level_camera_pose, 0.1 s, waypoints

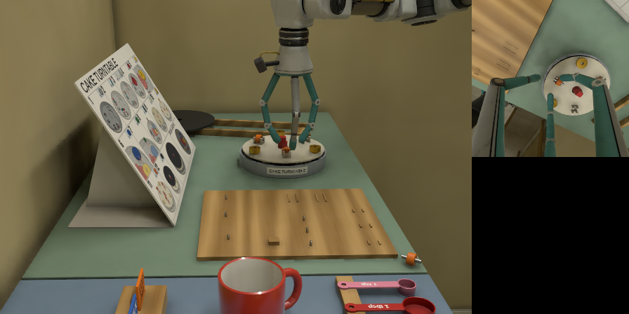R 113 375 1111, 0 100 0, -3 0 100, 47, tips 0 -31 199, 25 15 199, -25 15 199. Base. Camera 459, 0 35 94, 100 1 0
R528594528500600500497500600047t500500500i500500500m500500500 B500500500

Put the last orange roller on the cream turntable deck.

R533594515500600500496500600052t500498500i503502500m497502500
